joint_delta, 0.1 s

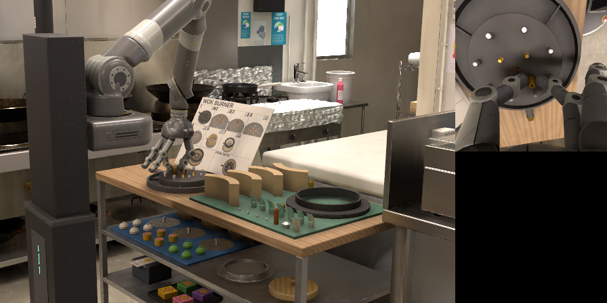R joints -7 51 35 110 -54 42 -115, 451 296 71, -7 0 -100, -99 10 7, 13, tips 0 -18 175, 30 105 172, 0 18 177, -30 108 171. Torso joints 889. Camera -743 -1751 632, 56 80 -21, 82 -57 1

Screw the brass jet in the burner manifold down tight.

R469478455511563450745487t500507497i500503498m500487496r500501499
